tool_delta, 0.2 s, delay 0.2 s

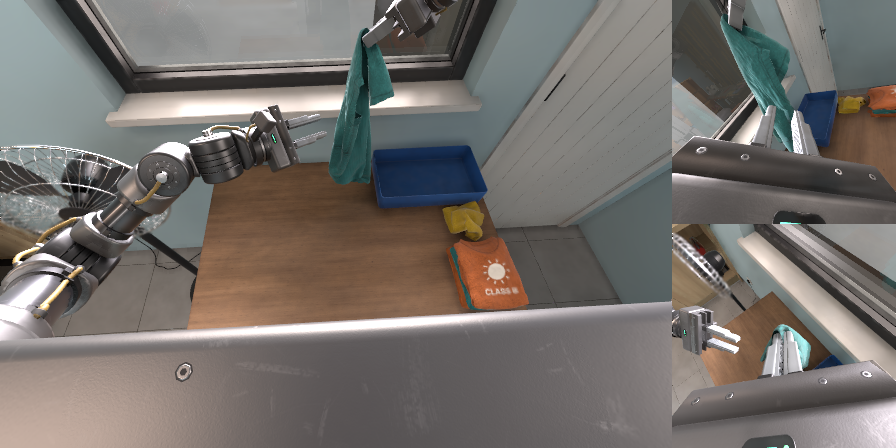R 66 275 545, -63 71 33, 42 -5 90, 2. L -40 397 445, 80 19 57, 35 62 -70, 24. Base. Camera 854, 0 88 48, 100 0 0

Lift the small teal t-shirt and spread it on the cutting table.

R503497502485499516498 L480525503510494478503
